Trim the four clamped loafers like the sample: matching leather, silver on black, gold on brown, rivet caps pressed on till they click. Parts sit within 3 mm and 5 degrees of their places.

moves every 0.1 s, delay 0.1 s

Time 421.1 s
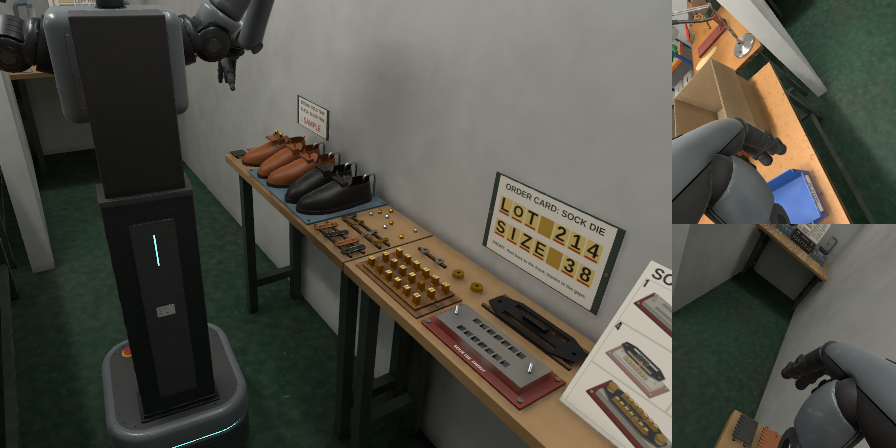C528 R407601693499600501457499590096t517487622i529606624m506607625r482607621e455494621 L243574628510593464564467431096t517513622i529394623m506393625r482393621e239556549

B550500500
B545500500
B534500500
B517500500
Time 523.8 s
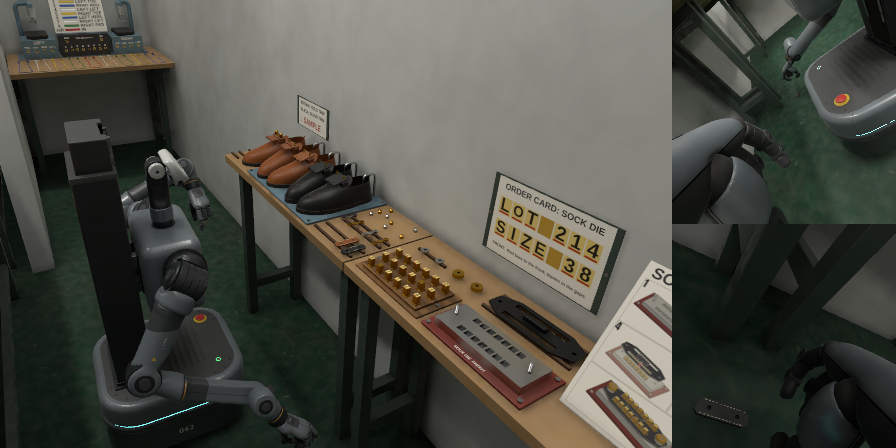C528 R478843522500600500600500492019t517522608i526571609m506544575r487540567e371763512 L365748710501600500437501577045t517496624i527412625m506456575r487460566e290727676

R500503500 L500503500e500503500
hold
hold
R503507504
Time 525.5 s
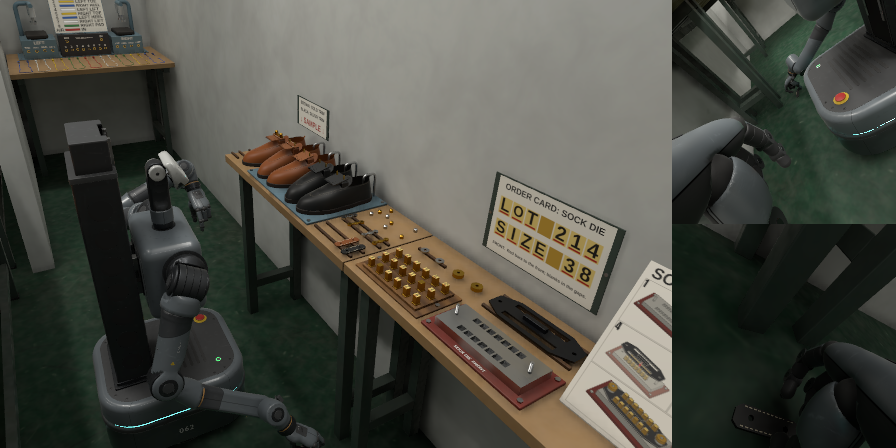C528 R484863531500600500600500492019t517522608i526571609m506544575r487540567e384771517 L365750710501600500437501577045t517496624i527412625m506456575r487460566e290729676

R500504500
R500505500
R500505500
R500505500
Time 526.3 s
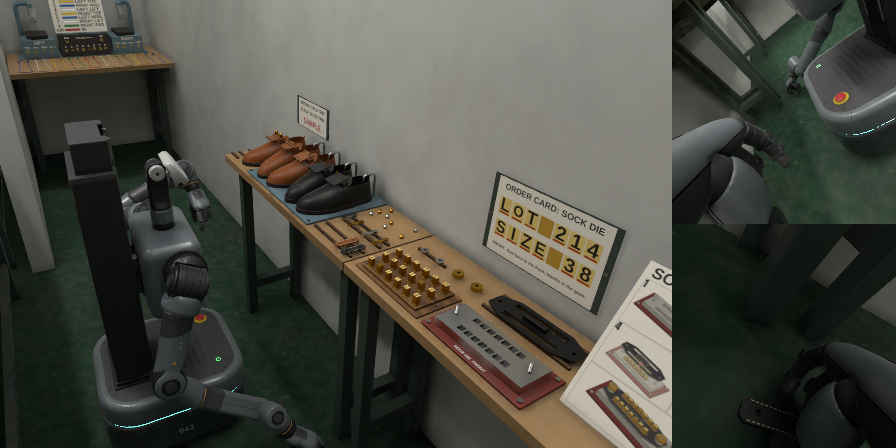C528 R484867531500600500600500493019t517522608i526571609m506544575r487540567e385772519 L365750710501600500437501577045t517496624i527412625m506456575r487460566e290729676

R500503500e504498492
R500502500e503500496
R500502500e501501500
R500502499e501501501
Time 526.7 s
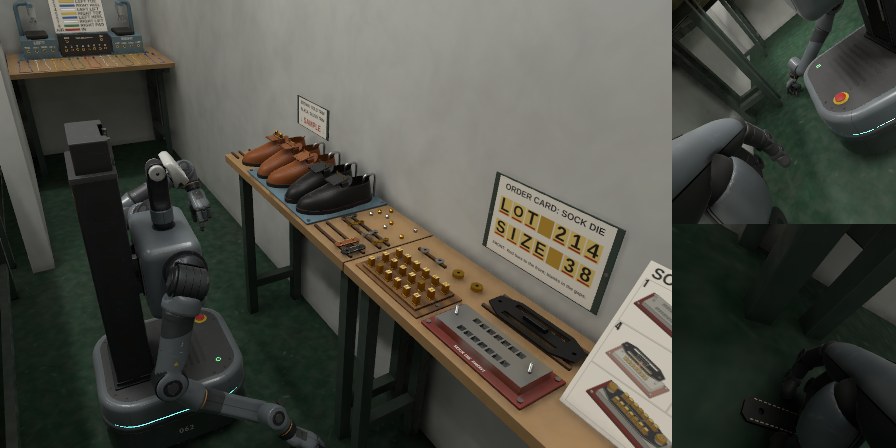C528 R484868531500600500600500493019t517522608i526571609m506544575r487540567e387772517 L365750710501600500437501577045t517496624i527412625m506456575r487460566e290729676

R500503500e501501501
R500500500
hold
hold
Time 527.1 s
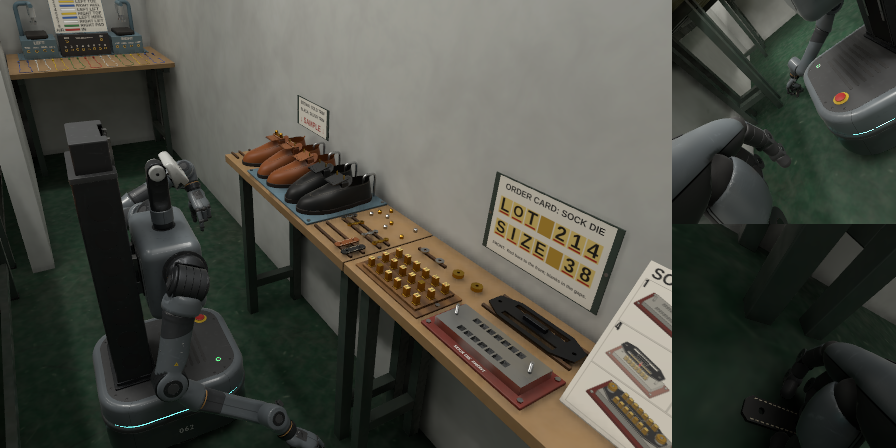C528 R484868531500600500600500493019t517522608i526571609m506544575r487540567e387772517 L365750710501600500437501577045t517496624i527412625m506456575r487460566e290729676

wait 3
Rt500501500
Rt500505500i500495500
hold
Ri500495500
Ri500495500
Rt500501500i500495500
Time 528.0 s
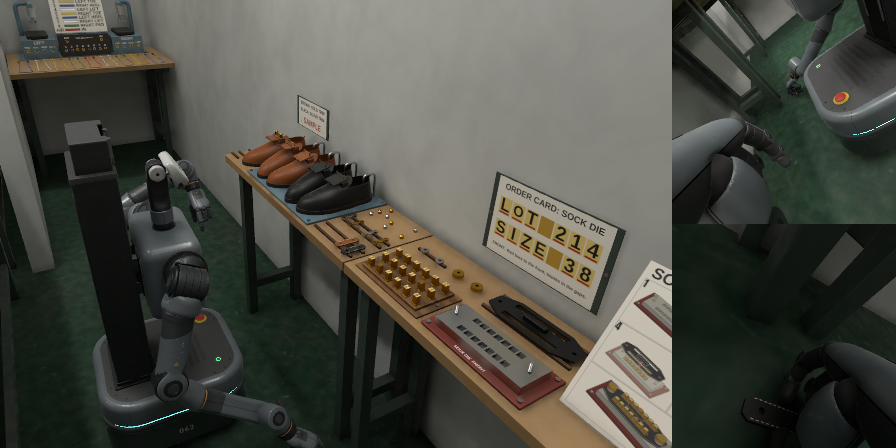C528 R484868531500600500600500493011t517527608i526565609m506544575r487540567e387772517 L365750710501600500437501577045t517496624i527412625m506456575r487460566e290729676

Rt500502500i500495500
Rt500503500i500495500
Rt500499500i500499500
Rt500501498i500498498m500500499r500500499
Rt501503498i500497497m500500497r500500497
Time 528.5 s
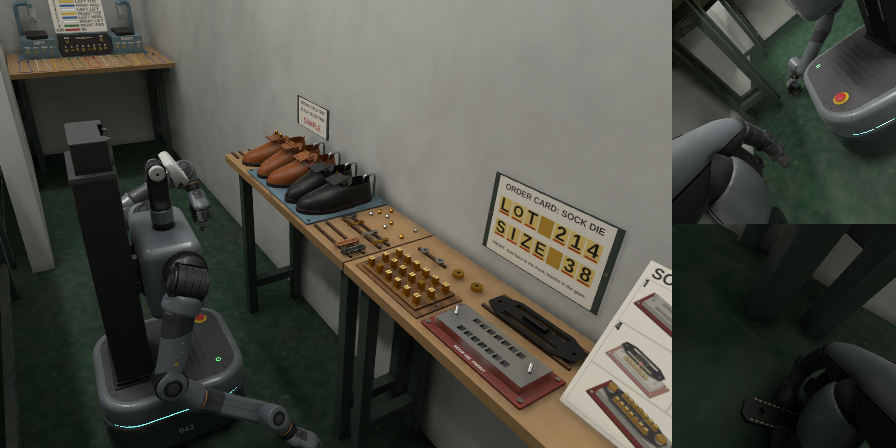C528 R484868531500600500600500493009t517527608i525561609m506544575r487540567e387772517 L365750710501600500437501577045t517496624i527412625m506456575r487460566e290729676

Ri500497498
Rt501504499i500495498m500500497r500500497
Rt500504499m500500497r500500497
Rt500505499i499494498m500500497r500500497
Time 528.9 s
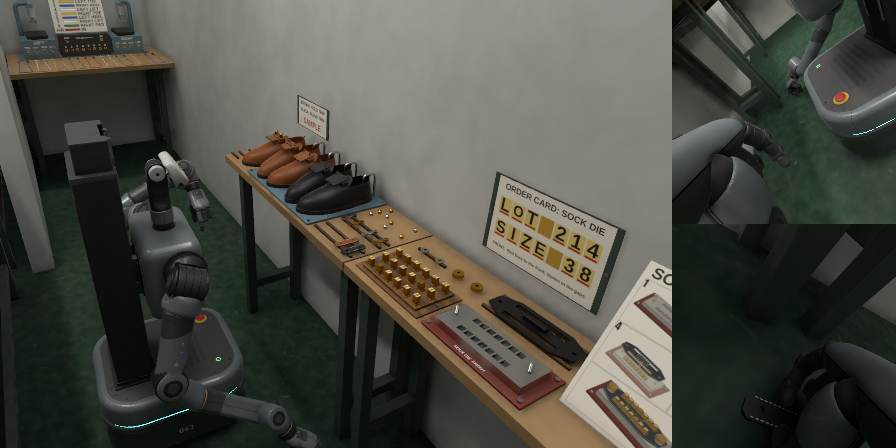C528 R484868531500600500600500493008t518528607i525561609m506544571r487540563e387772517 L365750710501600500437501577045t517496624i527412625m506456575r487460566e290729676

Rt500506498i499493497m500500497r500500497
R499497500
R499492499m500500497r500500497
R500486499
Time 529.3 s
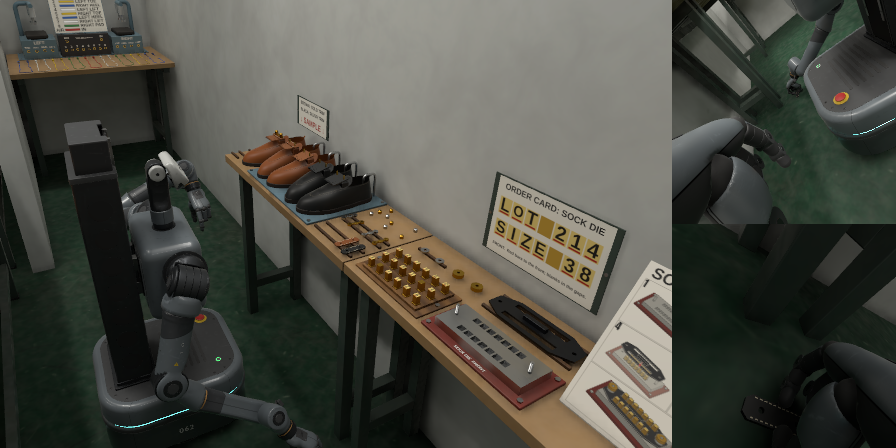C528 R484867531500600500600500492008t517528608i525561609m506544568r487540560e386772516 L365750710501600500437501577045t517496624i527412625m506456575r487460566e290729676

R499482498
R496479495m500500497r500501499
R494476492
R492475490
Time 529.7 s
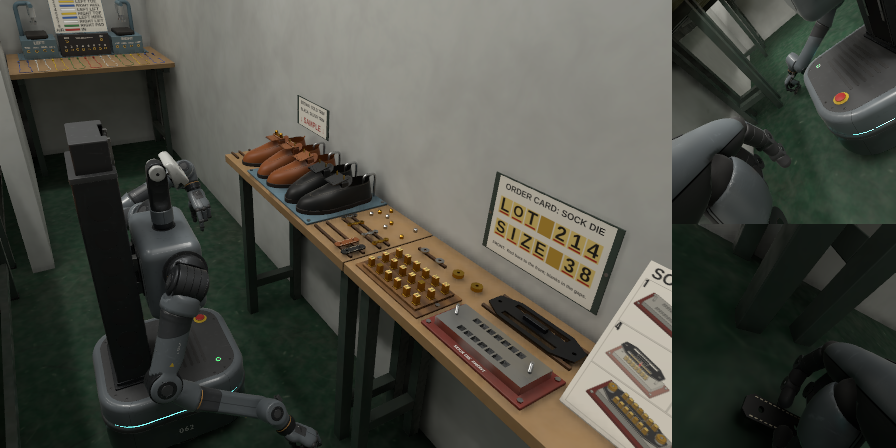C528 R483859529500600500600500492007t517528608i525560609m506544565r487541558e382768510 L365750710501600500437501577045t517496624i527412625m506456575r487460566e290729676

R492476488t501507497i499493497m500501499r500501499
R492478489500499501500
R493480491
R495484493
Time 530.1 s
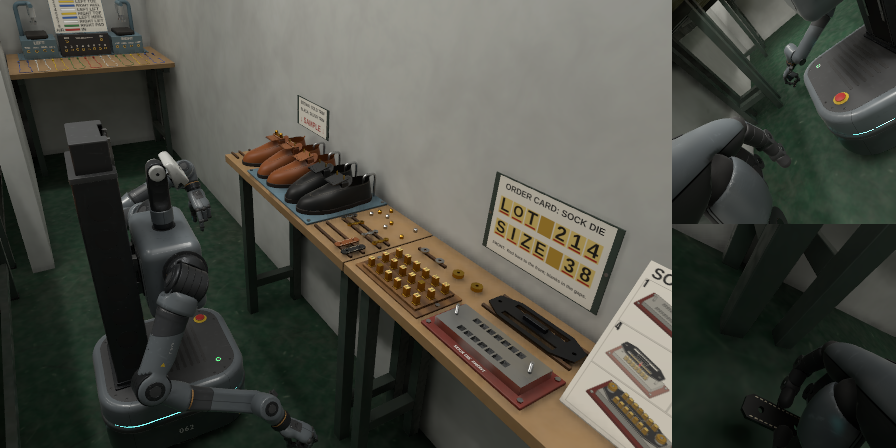C528 R480850525500600500600500493008t517528608i525560609m506545563r487542557e378763504 L365750710501600500437501577045t517496624i527412625m506456575r487460566e290729676

R496488494
R498493496
R499497498
hold
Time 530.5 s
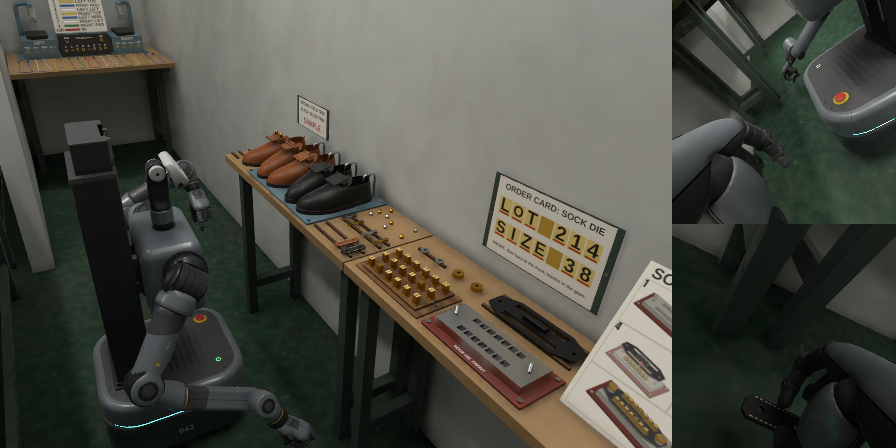C528 R478844522500600500600500493008t517529608i525560609m506545563r487542557e376760500 L365750710501600500437501577045t517496624i527412625m506456575r487460566e290729676

hold
hold
L500499500
R500497500e500496500 L500497500e500496500
R500493500e500492500 L500493500e500493500
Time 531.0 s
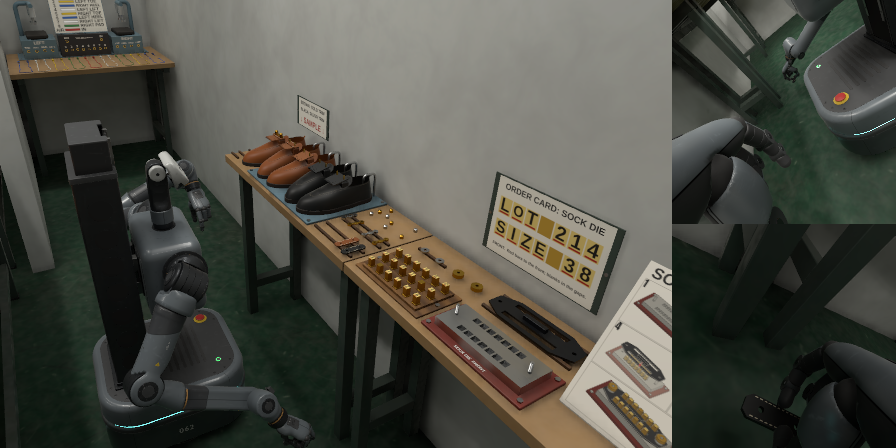C528 R478844522499600500600501493008t517529608i525560609m506545563r487542557e376759500 L365749710501600500437501577045t517496624i527412625m506456575r487460566e290728676

R500490500e500489500 L500490500e500489500
R500487500e500487500 L500487500e500487500
R500484500e500484500 L500484500e500483500
R500481500e500481500 L500481500e500481500
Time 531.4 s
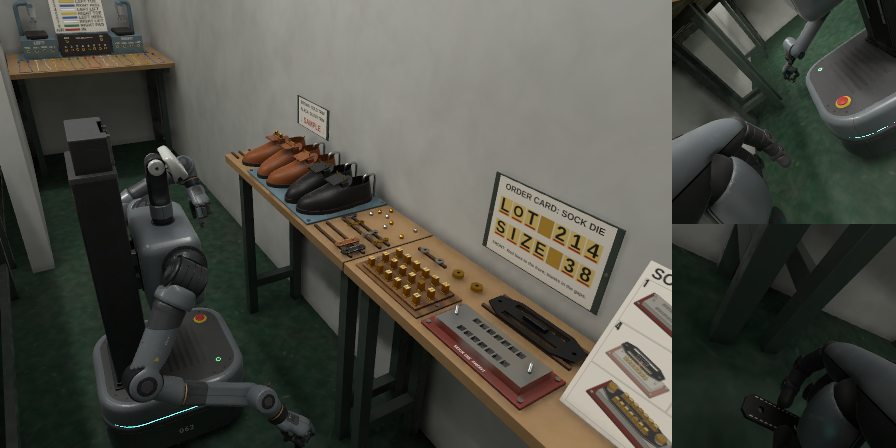C528 R478838522499600500600501493008t517529608i525560609m506545563r487542557e376753500 L365743710501600500437501577045t517496624i527412625m506456575r487460566e290723676

R500478500e500479499 L500478500e500479500
R500475500e499478498 L500475500e501479501
R500476500e499478498 L500475500e501479501
R500477500e500478499 L500477500e500479501
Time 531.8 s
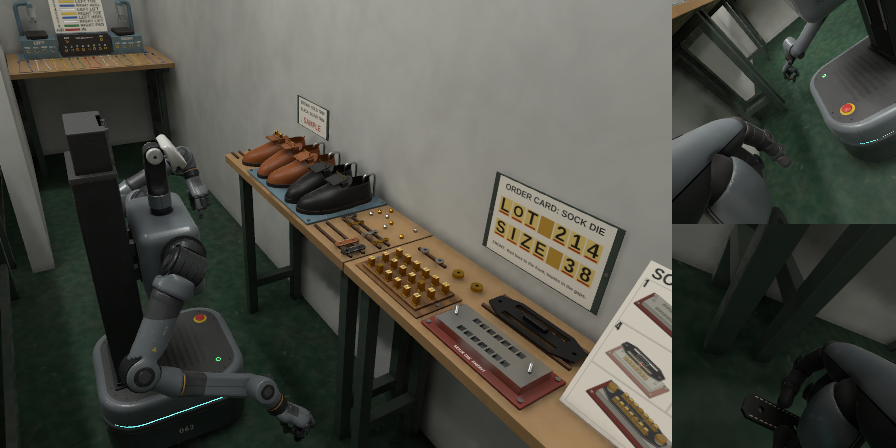C528 R478829522499600500600501493008t517529608i525560609m506545563r487542557e375746500 L365734710501600500437500577045t517496624i527412625m506456575r487460566e290716676

R500479501e500479500 L500480500e500479500
R500479500e500479500 L500479500e500479500
R500479500e500479500 L500479500e500479500
R500479500e500479500 L500479500e500479500
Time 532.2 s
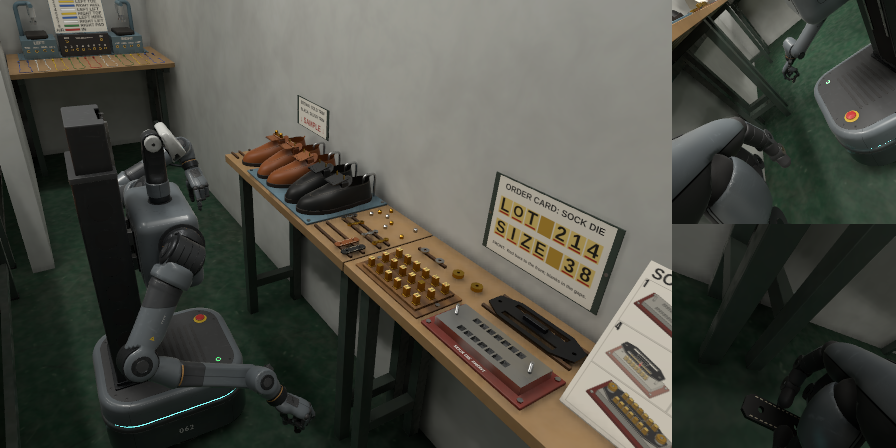C528 R478820522499600500600501493008t517529608i525560609m506545563r487542557e375737499 L365725710501600500437501577045t517496624i527412625m506456575r487460566e290707677

R500480500e500480501 L500481500e500480499
R500480500e500480501 L500480500e500479500
R501480500e500480500 L500480500e500479500
R500479500t502507498r500501500e500479499 L500479500e500480500
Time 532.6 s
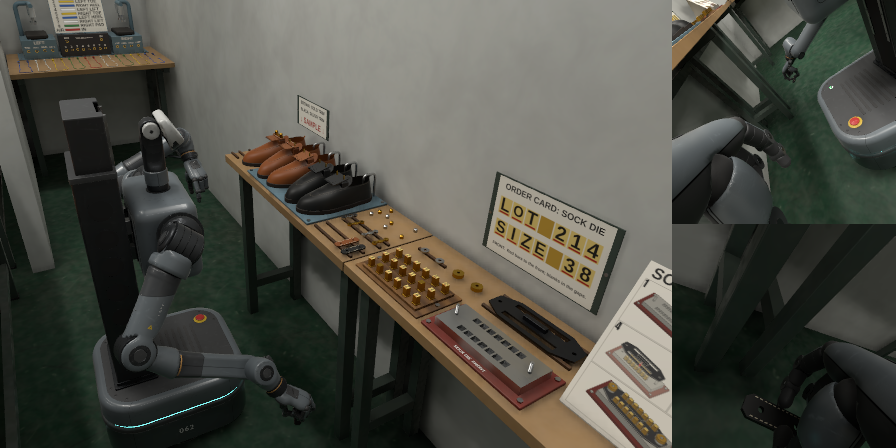C528 R478810522499600500600501493008t517529608i525560609m506545563r487542557e375726500 L365715710501600500437501577045t517496624i527412625m506456575r487460566e290695677

R500479500e500479500 L500479500e500480500
R500480500e500479501 L500480500e500479500
R500479500e500479500 L500479500e500479500
R500479500e500479500 L500479500e500479500
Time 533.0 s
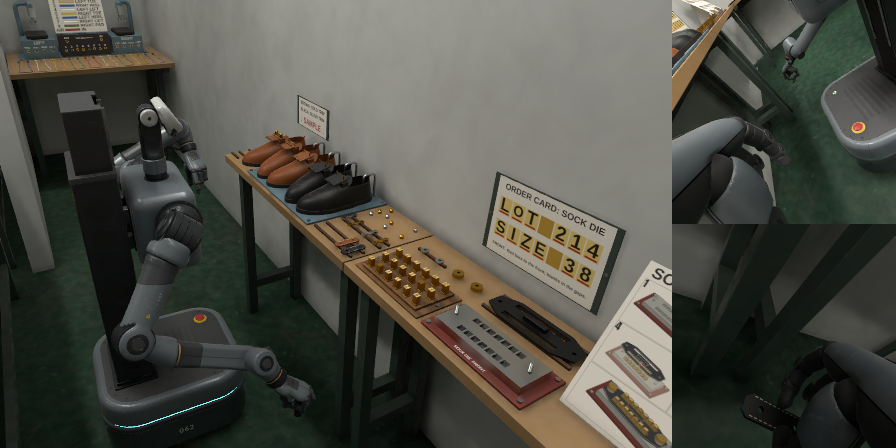C528 R478802522499600500600501493008t517528608i525560609m506545563r486543557e375719500 L365707710501600500437501577045t517496624i527412625m506456575r487460566e290689676

R500478500e500479500 L500478500e500479500
R500479500e500479500 L500479500e500479500
R500480500e500479500 L500479500e500479500
R500480500e500479500 L500480500e500479500
